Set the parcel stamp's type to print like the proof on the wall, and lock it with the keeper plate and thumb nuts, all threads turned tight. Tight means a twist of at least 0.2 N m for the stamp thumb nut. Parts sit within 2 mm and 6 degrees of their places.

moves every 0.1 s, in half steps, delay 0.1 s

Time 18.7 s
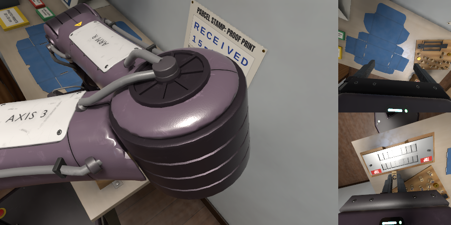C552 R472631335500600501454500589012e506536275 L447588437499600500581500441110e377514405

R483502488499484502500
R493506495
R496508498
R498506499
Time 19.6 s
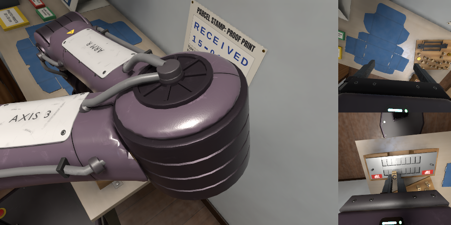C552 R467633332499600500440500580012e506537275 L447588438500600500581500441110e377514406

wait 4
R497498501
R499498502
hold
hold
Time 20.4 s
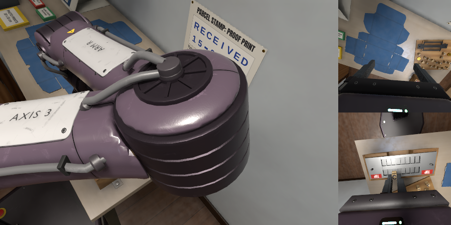C552 R468633332499600500440500580012e506536276 L447588438500600500581500441110e377514406

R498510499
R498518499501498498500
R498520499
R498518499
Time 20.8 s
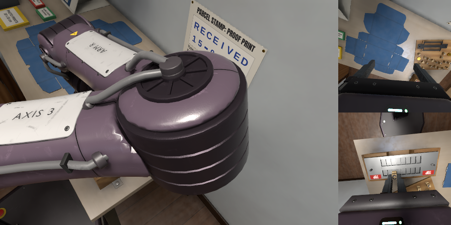C552 R468635332499600500440500580012e507537277 L447588437500600500581500441110e377514406

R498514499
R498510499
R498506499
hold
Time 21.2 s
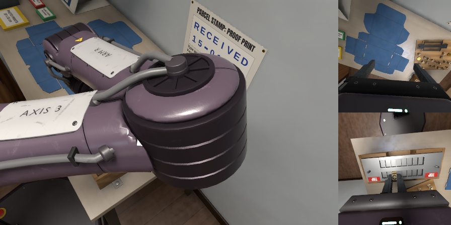C552 R468639332500600500439500579012e507539278 L447588438499600500581500441110e377514406

hold
hold
R498498499500500500513
hold
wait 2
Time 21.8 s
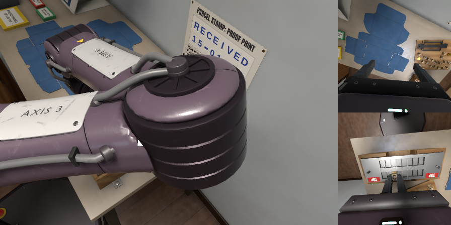C552 R468639332500600500439500579012e507539278 L447588438500600500581500441110e377514406

hold
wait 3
R496496500 L498496499
R496484500e499480508 L498484499e506486496
R498470499e499464506 L496468498e505468498
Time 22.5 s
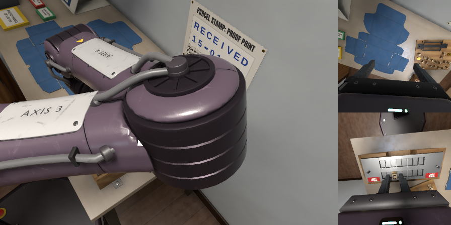C552 R468639332500600500439500580025e507539278 L447588438500600500581500441110e377514405

R498456499e500456504 L496456498e505458498
R496446498e500454500 L496448498e508456497
R498442499e498452499 L496444498e509456495
R498450499e499454502 L496448498e508458497
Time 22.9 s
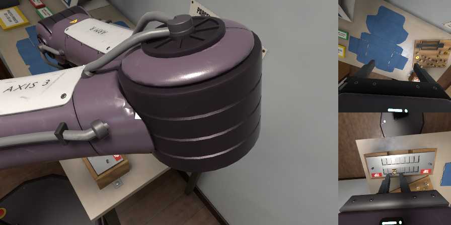C552 R467630332500600500439500580025e507530278 L447579438500600500581500441110e377504405

R498456499e500458504 L496456498e507460499
R498458499e500458504 L498458499e507462499
R498458499e500458504 L498458499e507462499
R498462499e501460507 L496462498e505462502
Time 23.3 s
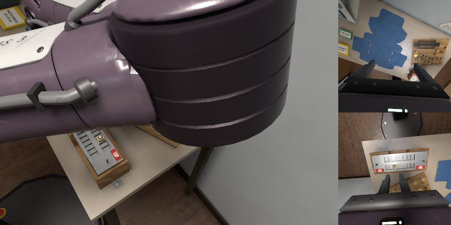C552 R468619332500600500439500580025e507520278 L447568438500600500581500441110e377494404

R496472498e502466510 L496472498e504468506
R498486499
R498496499 L496498498
hold
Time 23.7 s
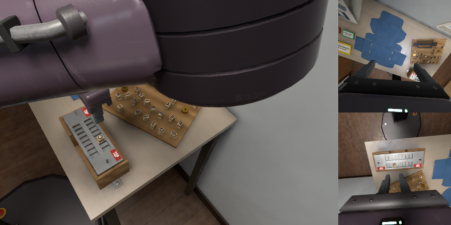C552 R468614332500600500439500579025e507513279 L447562438500600500581500441110e377487405

hold
hold
R509514515498488499500
R521534536498472499500
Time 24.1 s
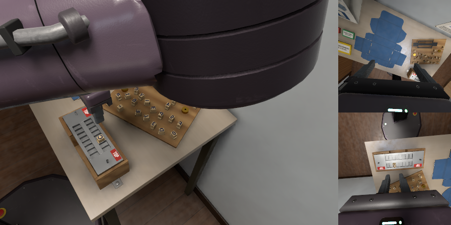C552 R468614332500600500439500579025e507513279 L447563438499600500581500441110e377488405

R538558563500452500500e508538556
R552578586500436500500e512566567
R563596600500424500500e502564584
R565600601502420501500e493566586
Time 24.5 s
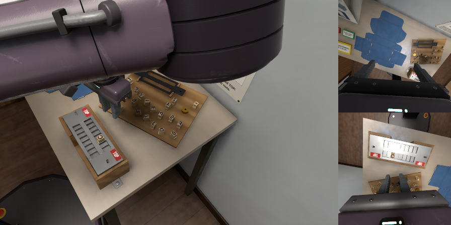C552 R476626345500600499416501555025e509521290 L447563438500600500581500442110e377488405

R555584588503430499500e487558575
R541562566503448499500 Le506502501
R524536541503468499500
R511516520503484499500
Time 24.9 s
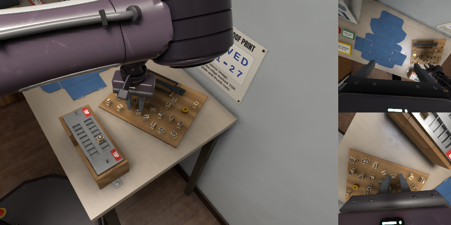C552 R488645364500600499400500507025e506532307 L447563438499600500581500441110e377488405

R502508505
R502504501
R500504500500500500500
hold
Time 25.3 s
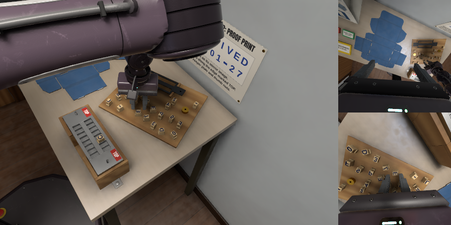C552 R490648367500600500400500499025e505533310 L447562438500600500581500441110e377488405

hold
hold
L496498498
R499498497
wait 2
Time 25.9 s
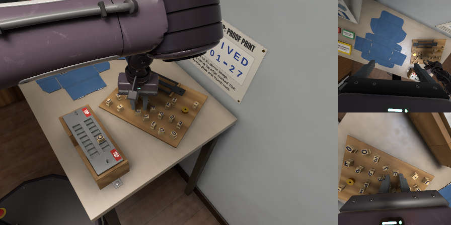C552 R490648367500600499400500499025e505533310 L447562438500600500581500441110e377488405

hold
R499498497
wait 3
R496508498500498500500
R496518500500496500500
R496524500
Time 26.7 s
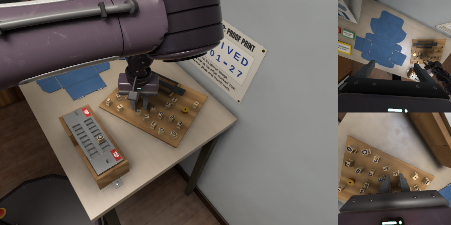C552 R490649367500600499400500499025e505534310 L447562438500600500581500441110e377488405

R498522499501498498475
R498512499
hold
hold
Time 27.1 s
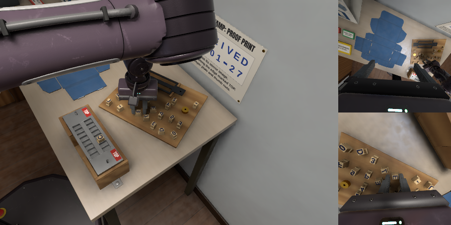C552 R490654367500600499400500497025e505536312 L447562438500600500581500441110e377488405

hold
R499498497
R499496497
R498482499
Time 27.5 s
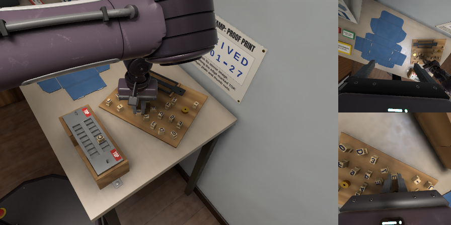C552 R490654367501600500400501497015e505536312 L447562438500600500581500441110e377488405

R498462499
R498436499
R495418496
R486420483499492502500
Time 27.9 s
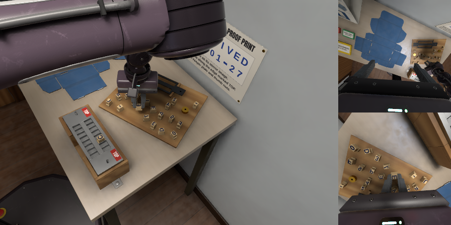C552 R490646367501600500400501497015e506532309 L447562438500600500581500441110e377488405

R471436466499482502500
R451458443500468500500
R435480423500458500500
R425494408500450500500e510508457
